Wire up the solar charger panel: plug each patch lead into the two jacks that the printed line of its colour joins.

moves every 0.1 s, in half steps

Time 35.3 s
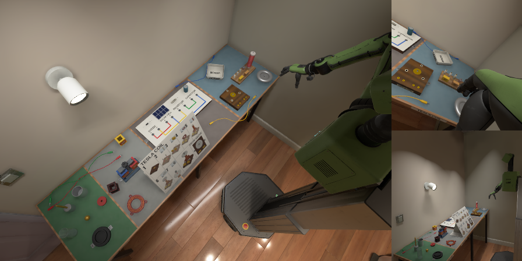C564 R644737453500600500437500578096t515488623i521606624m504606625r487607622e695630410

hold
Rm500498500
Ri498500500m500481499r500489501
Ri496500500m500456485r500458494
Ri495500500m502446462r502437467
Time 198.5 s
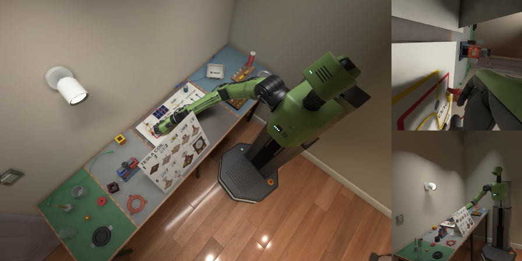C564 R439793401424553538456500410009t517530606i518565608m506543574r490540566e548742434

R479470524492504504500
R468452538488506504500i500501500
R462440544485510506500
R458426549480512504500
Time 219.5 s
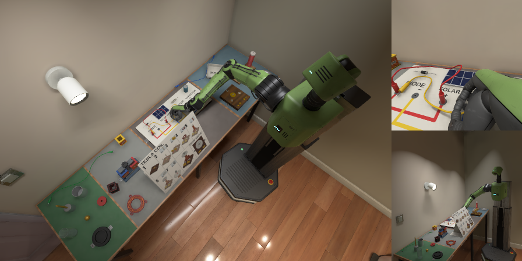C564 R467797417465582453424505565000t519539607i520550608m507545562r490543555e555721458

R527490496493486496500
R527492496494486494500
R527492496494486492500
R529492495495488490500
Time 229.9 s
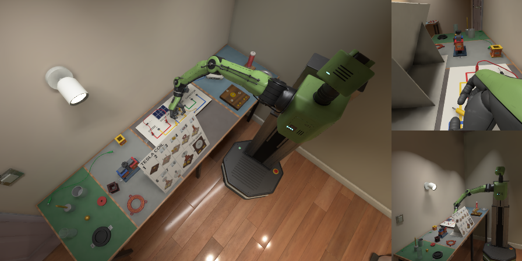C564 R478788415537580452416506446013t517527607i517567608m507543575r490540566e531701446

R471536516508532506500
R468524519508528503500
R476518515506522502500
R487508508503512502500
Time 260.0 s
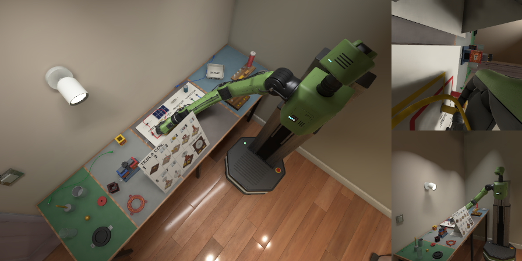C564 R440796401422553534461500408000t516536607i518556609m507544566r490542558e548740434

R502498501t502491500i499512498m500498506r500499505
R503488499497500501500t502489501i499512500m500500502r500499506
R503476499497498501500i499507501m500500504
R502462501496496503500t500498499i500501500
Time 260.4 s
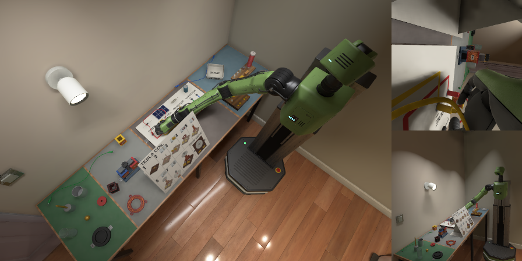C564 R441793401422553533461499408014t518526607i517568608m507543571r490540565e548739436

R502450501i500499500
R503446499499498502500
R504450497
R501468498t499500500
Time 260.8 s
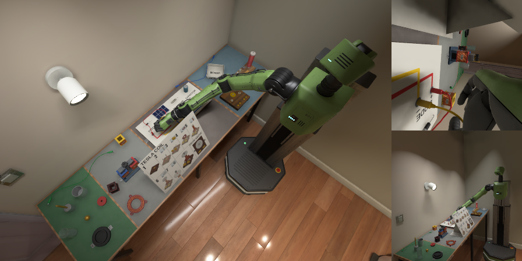C564 R441782401420552531462497407013t518527606i517567608m507543574r490540566e548734443

hold
hold
hold
hold
R508496502496496500500
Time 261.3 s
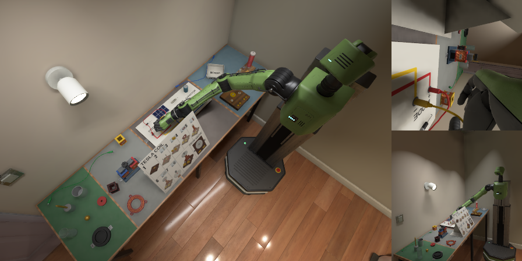C564 R441782401420552531462497407013t517527607i517567608m507543574r490540566e547733444

R514494503494492499500
R522490505490490497500
R529488505488490493500
R538486501482490488500t499500499
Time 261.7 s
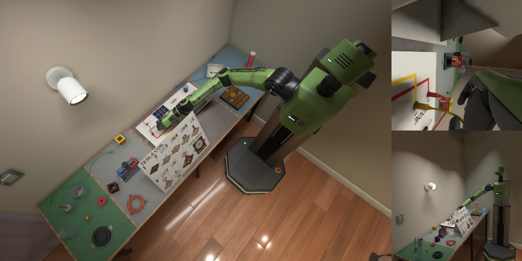C564 R446780401420556521469491405013t517527607i517567608m507543574r490540566e548728450

R546488496477490483500
R547494494476494478500
R546502496475498475500
R539510499473502474500
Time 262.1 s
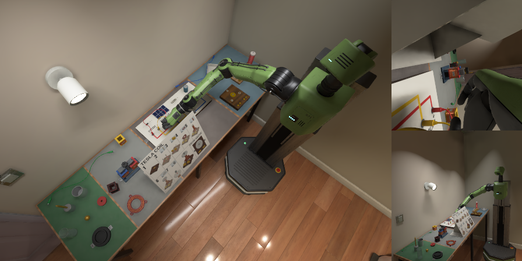C564 R455780400430571507470479407013t517527606i517567608m507543574r490540566e548719458

R535514503473504474500
R531512510474504472500
R528508515475502470500
R528504520478500470500t501500501
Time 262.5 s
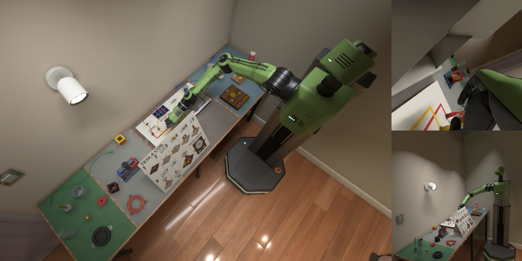C564 R462783401446584494462469413013t517527606i517567608m507543574r490540566e547712461

R527502522481498469500
R529498523481494469500
R532498520482494467500
R536498518484494466500
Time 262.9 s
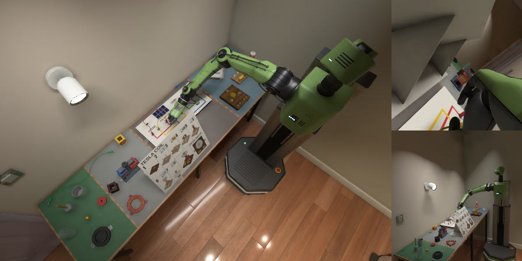C564 R469783405467592481458467416013t518527607i517567608m507543574r490540566e544704463

R536498513486494467500
R532498508486496472500
R528498504488498475500
R518498501
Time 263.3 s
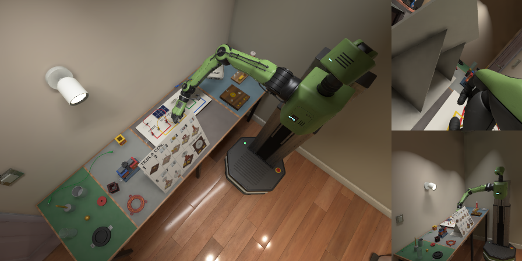C564 R476783406485595472454468417013t518527607i517567608m507543574r490540566e543699463

R509498500498498495500
hold
R500500500
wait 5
B499500497
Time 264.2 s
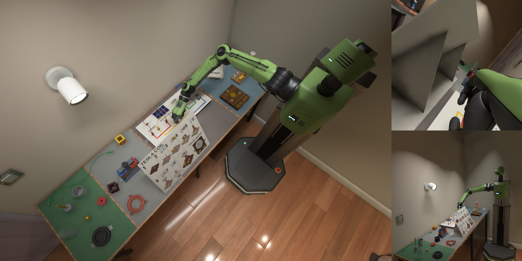C564 R477783406486595471454468417013t518527607i517567608m507543574r490540566e543699463

B498500488
B496500474
R501500503 B493500459
R500500504500502500500 B490500447
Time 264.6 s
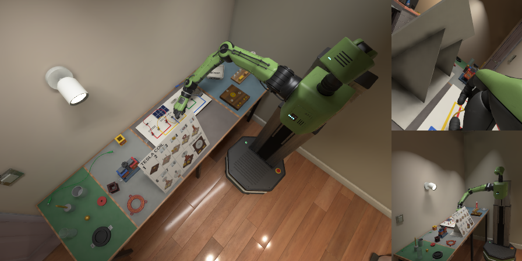C564 R479783417484595473449468420013t518527607i517567608m507543574r490540566e549699470

B488501437
R501500503 B487501429
B486501423
B486501420
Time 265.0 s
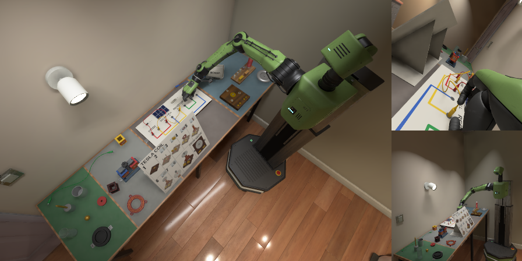C564 R493783452479595476434468432013t518527607i517567608m507543574r490540566e571699490

B486501419
B486501421
R500498500 B486501426
B487501434
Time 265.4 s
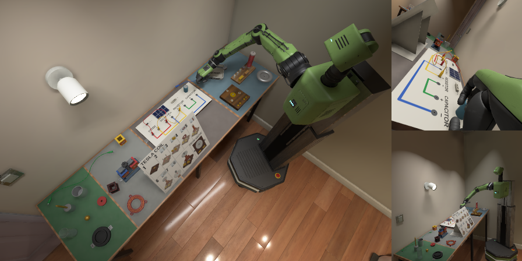C564 R515783487474595481420468448013t518527607i517567608m507543574r490540566e600699506

B490501444
R500500496 B492501456
R498500496 B494500469
R498500496 B496500484
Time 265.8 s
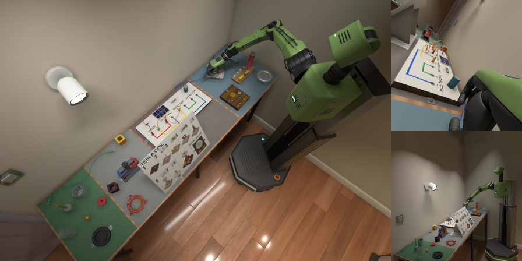C564 R533783505472595485414468460013t518527607i517567608m507543574r490540566e620699513

R498498496
hold
hold
hold
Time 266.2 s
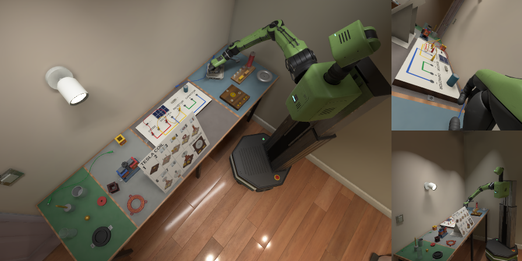C564 R534783506472595485414468460013t518527607i517567608m507543574r490540566e621699513

hold
hold
R488502501500510504500
R476506503499520506500
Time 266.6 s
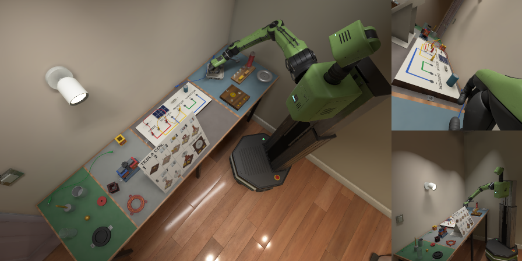C564 R533783506471595486413468462013t518527607i517567608m507543574r490540566e621700513

R466508504497528508500
R462510505497532510500
R460510505497536510500
R460510503497536508500
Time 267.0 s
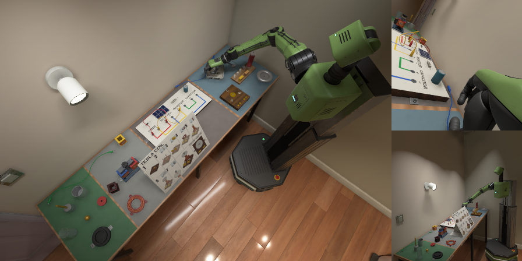C564 R526785507462592491409461483013t518527607i517567608m507543574r490540566e624709510

R460510503497538506500
R462512503495538505500
R464512502495538505500
R466514502494536503500
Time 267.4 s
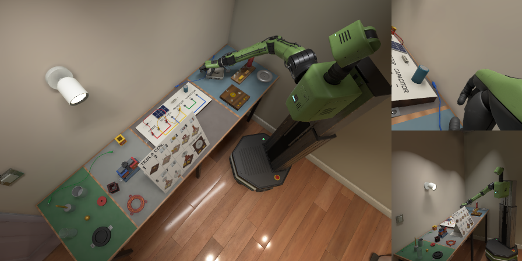C564 R518787508458591499410458509013t518527607i517567608m507543574r490540566e624720505

R468514504494536501500
R470516504494536499500
R474516503491536495500
R478516503491536493500
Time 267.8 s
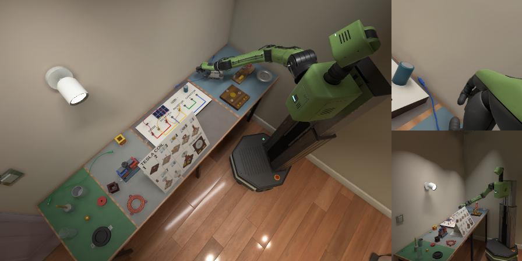C564 R512791509459591505415460534013t518527607i517567608m507543574r490540566e621730498

R478514505491536493500
R480514502493536491500
R484514502493536489500
R486514502492534487500
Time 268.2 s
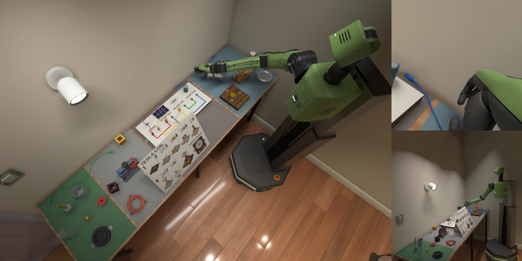C564 R508794510467594509424469557013t518527607i517567608m507543574r490540566e615737491

R490512501490534487500
R492510501490532485500
R494508501490532483500
R496508500490532483500
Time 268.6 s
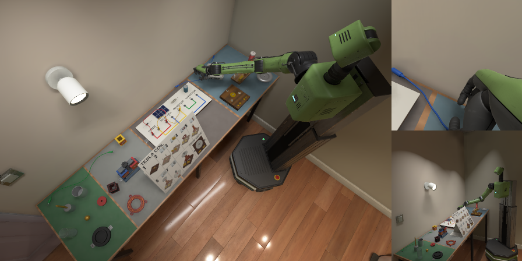C564 R507797510480598508438481576013t518527607i517567608m507543574r490540566e606741484

R498506500490530483500
R502504500492526483500
R502500498492522485500
R502500498495516489500
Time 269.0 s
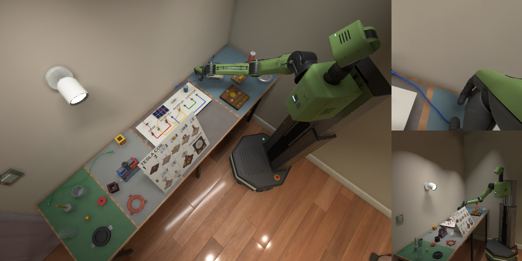C564 R507798509492600504452492587013t518527607i517567608m507543574r490540566e597741478

R502498498497508494500
hold
hold
hold
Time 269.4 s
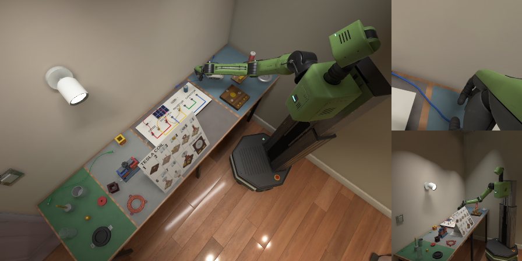C564 R508798509495600503455495589013t518527607i517567608m507543574r490540566e595741478

R500500500
hold
hold
hold
R502500500
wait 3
R496508500498502500500
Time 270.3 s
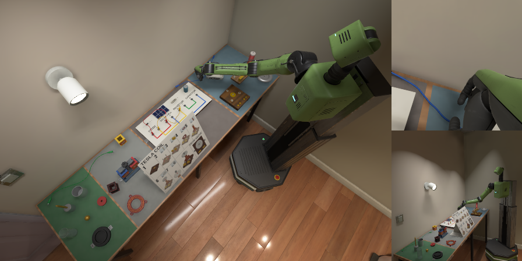C564 R508798509495600504455495589013t518527607i517567608m507543574r490540566e596741478

R492516501
R488520499496500500500
R488522499496500500500
R490524499496500500500
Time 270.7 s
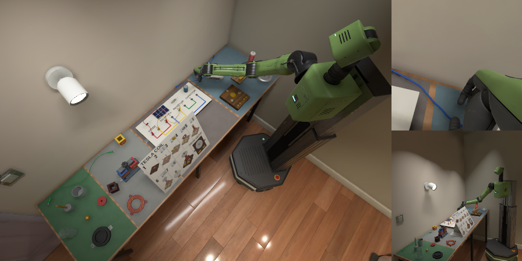C564 R506802509495600501455497589013t518527607i517567608m507543574r490540566e593741475

R492522497496500500500
R494522497496500500500
R494518499
R496516500498500500500
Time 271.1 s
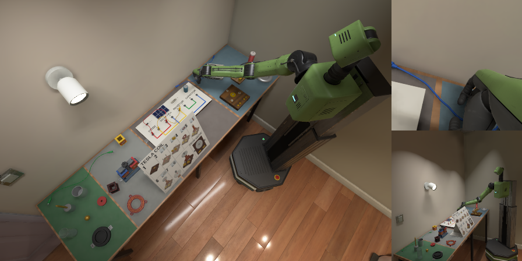C564 R504807509495600498455500589013t518527607i517567608m507543574r490540566e589741473

R496512500
R498510500498498500500
R500508500
hold
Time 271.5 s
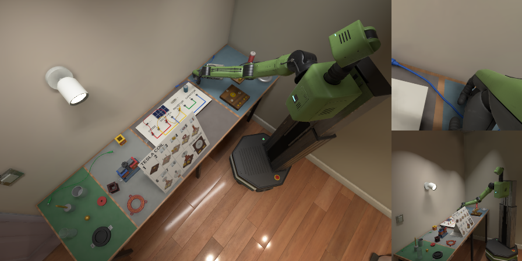C564 R504809509495600497455500589013t518527607i517567608m507543574r490540566e588740472

hold
R500502500
R500504500
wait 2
Rt500504500i500496501
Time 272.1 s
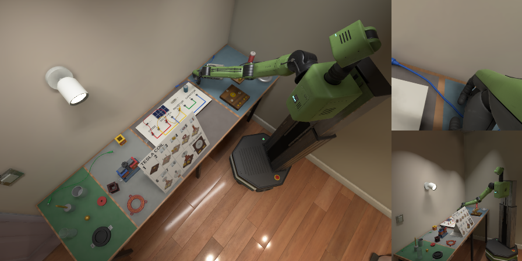C564 R504809509494600497455500589013t517527606i517567607m507543574r490540566e588740472

Rt500505500
Ri500495500
Ri501495500
Rt500502500i501495500
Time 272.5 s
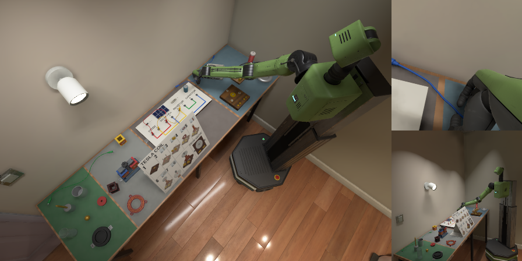C564 R504809509494600497455500589006t517531606i518562607m507543574r490540566e588740472

Rt500502500i500495500
Rt500503500i500496500
Rt500503500i500496501
Rt500503500i500496501
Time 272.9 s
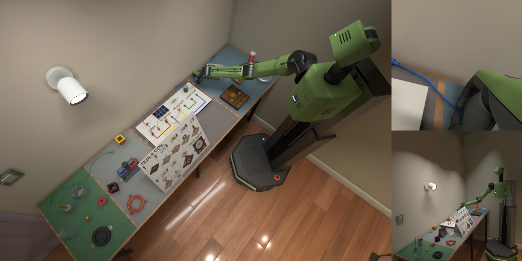C564 R504809509494600497455500589001t517534606i519557607m507543574r490540566e588740472

Rt500503500i500496500
Rt500503500i501495500
Rt500503500i501495500
Rt500504500i501496499
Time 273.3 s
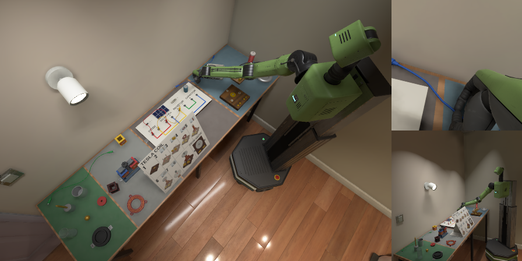C564 R504809509494600497455500589000t517538606i519551608m507543574r490540566e588740472

Rt500504500i500496499
Rt500505500
Rt501507495i501493495m500500499r500501499
Rt502515490i503486489m500500497r500500497
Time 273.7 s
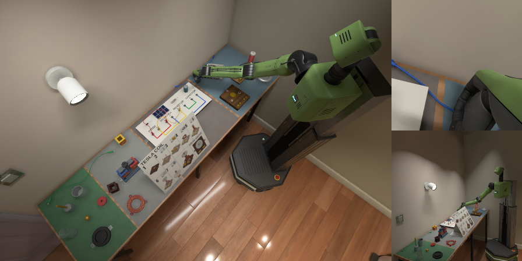C564 R504809509494600497455500589000t517539607i519551608m507543574r490540565e588740472

Rt504521485i505481484
Rm500500497r500500497
Rm500500497r500500497
Rm500500497r500500497
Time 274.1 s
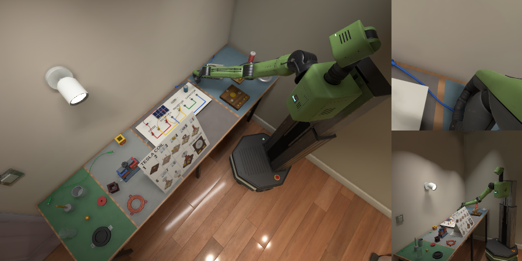C564 R504809509494600497455500589000t518539606i519550608m507543571r490540562e588740472

Rm500500497r500500497
Rm500500497r500501497
R502502500m500500497
R502496502500502500500m500500497r500501498
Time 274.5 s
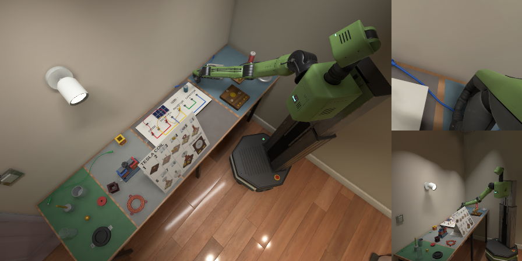C564 R504809509494600497455500589000t518539606i519550608m507544566r490541558e588740472

R502488502m500500497r500501499
R502476504502504498500m500501498r500501499
R505468505504504498500r500501499
R505460507504506498500m499501499r500501499
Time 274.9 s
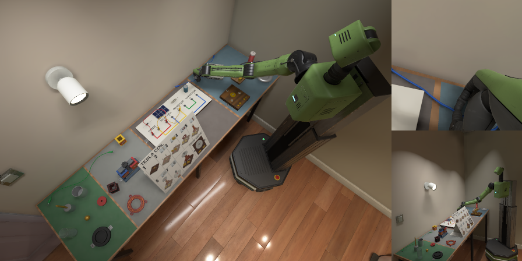C564 R504805509495600498457500590000t518539607i519550608m507544563r490542556e589740473

R507454507504506498500
R509444507506508497500
R511434509508510497500
R514422512508512497500
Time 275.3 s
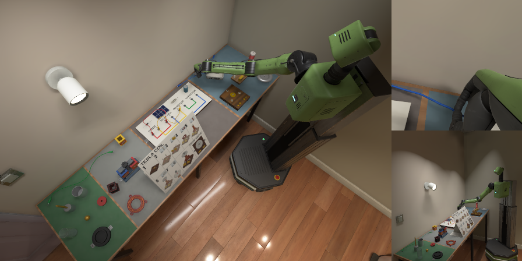C564 R506794511497600503462496592000t518539607i519550608m506545563r490543556e591739477

R514412512508514497500
R515406510510514497500
R517404508508514497500
R517404504507512495500
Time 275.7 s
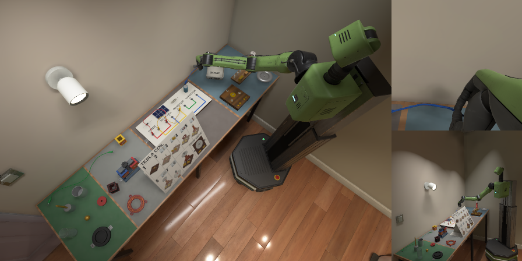C564 R510775514499600509471491595000t518539607i519550608m506545563r490543556e592735483

R517402504508512497500
R517402504508512497500
R519404504508510497500
R516404502508506499500
